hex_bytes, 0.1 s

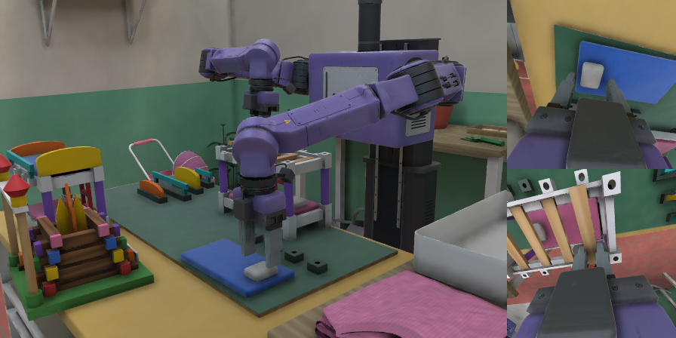R 7 235 1261, -8 99 -7, -62 0 78, 20. L 0 373 828, 0 100 0, -64 0 77, 60. Base. Camera 440, -1 25 97, 100 3 0

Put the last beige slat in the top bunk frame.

7EB801833800800800FFF8008008008008008005D6800800800
